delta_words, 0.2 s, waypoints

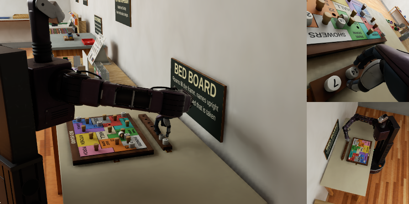R 41 594 1355, 0 100 -1, -75 0 66, 35, tips 12 15 105, 20 63 105, 5 63 105, -8 34 56, -18 33 50. Base. Camera 641, 0 32 95, 100 0 0

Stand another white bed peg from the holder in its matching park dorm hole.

R left 1 down 11 close 10t501509498i500496499m500496499r500500498l500500498 B500500500
